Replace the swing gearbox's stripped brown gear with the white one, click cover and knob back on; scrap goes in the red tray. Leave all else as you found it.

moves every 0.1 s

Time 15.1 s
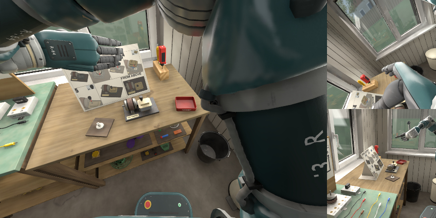C549 R454528336495533594599511502096t515488623i521606624m504606625r487607622l472604602e508494283

R500500499
Rm500498500
Ri498500500m500481499r500489501l500498501
Ri496500500m500456485r500458494l502476507
Ri495500500m502445462r502437467l506446496
Rm502459456r503449447l507439468
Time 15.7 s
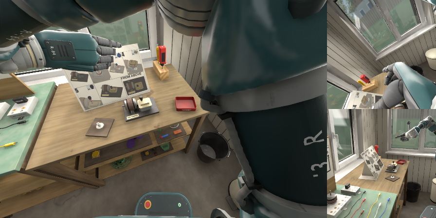C549 R454528336495533594599511502076t515488623i517605624m505553600r488551603l476563606e508494283

Ri498500500m502482469r502476456l505461455
Rl501489465
Rm500499493r500500496l500501484
R501499499i500499500r500501495
Rt500506501i500494501r500501496l501500497
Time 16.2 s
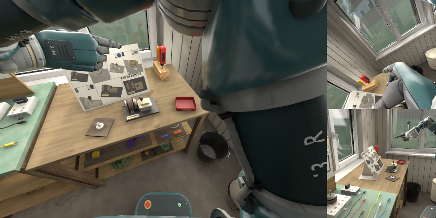C549 R454528336495533594599511502071t515488623i516604624m506544575r490540568l478539561e508494283

R501498499t500511501i500489501
R500498498t500512501i500485501
Rt500513500i500486500l500500499
Rt500513500i500487500
Rt500513500i500487500
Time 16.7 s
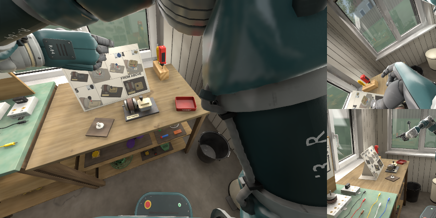C549 R454528335495533594599511502041t515508624i516583625m506543575r490540566l479539560e508494283

Rt500513500i500488500
Rt500511500i500495500
R501499499t500508500i500496500
R501499498t501509499i501488498m500500498r500500499l500500499
Rt500499500i499498500m501500500r501500500l501500500
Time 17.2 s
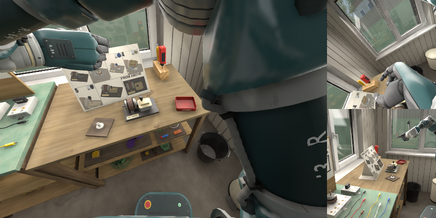C549 R455528335495533594599511502018t516523624i516569625m506543574r490540566l478539559e509494283

Rt500505499i500495499r501500500
Rt499498500i499505501m500500501r500500501
hold
B499501501
B491505505
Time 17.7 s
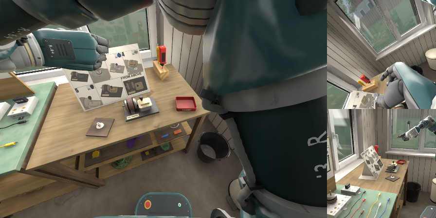C550 R455528335495533594599511502021t515521624i515573625m506543574r490540566l479539560e509494283

B478513511
B465521518
B457527522
B454528524
B458525522
